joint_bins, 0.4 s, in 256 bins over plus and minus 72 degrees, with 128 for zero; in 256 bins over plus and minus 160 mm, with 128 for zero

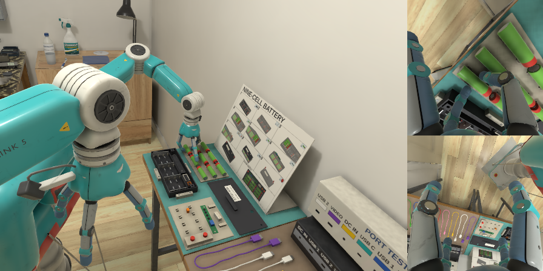R joints 151 75 -105 106 138 -99 -33, 345 -238 329, 0 0 -100, 0 100 0, 126, tips 0 -73 123, 72 0 123, 0 72 123, -72 0 123. L joints 104 90 -109 108 -76 69 60, 432 422 23, -1 0 -100, 89 45 -1, 23, tips 0 18 123, 96 0 109, 0 -18 123, -96 0 109. Torso joints 305. Base. Camera 484 -544 699, 1 85 -53, 99 6 11

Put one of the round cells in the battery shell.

128 128 128 128 128 128 128 255 128 128 128 128 128 128 128 128 128 128 128 128 128 128 128 128 128 128 128 33 128 124 128 128 128 128 128 131 128 128 128 128 128 128 128 128
